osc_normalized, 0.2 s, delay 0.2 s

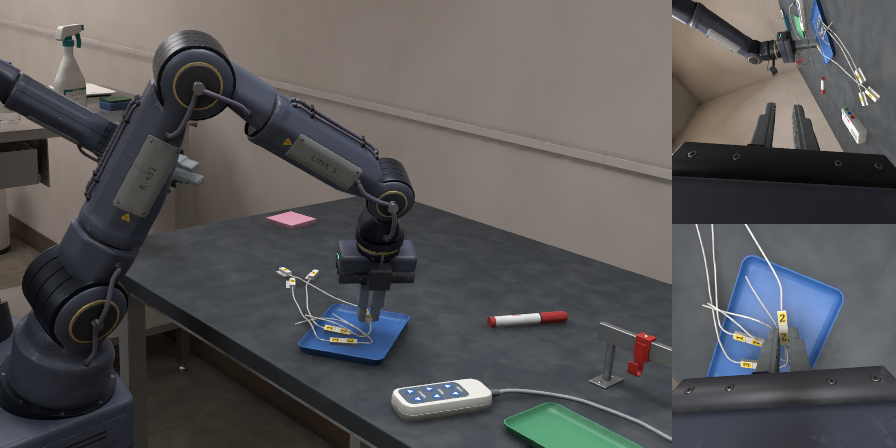R 445 -393 41, 20 25 -95, 77 -64 -1, 9. L 444 18 177, 3 -100 -5, 42 6 -91, 19. Camera -554 -1197 568, 72 63 -29, 67 -74 4

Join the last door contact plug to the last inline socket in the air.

[0.004, -0.005, -0.009, 0.000, 0.000, 0.000, 0.65, 0.000, 0.000, 0.000, 0.000, 0.000, 0.000, 0.66]
